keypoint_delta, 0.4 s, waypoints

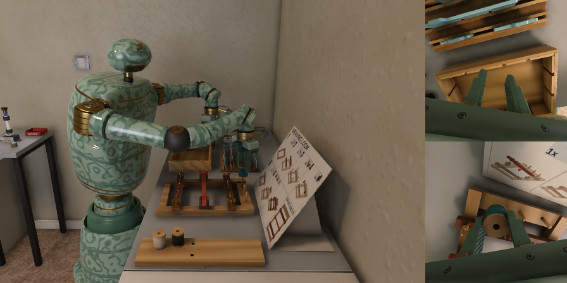R 127 495 1141, 1 100 0, 54 0 -84, 36. L -4 475 1452, 0 100 0, -45 0 -89, 30. Base. Camera 602, 0 32 95, 100 -1 0

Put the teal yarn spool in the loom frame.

R498510498505500492495500508 L499501500 B500500500
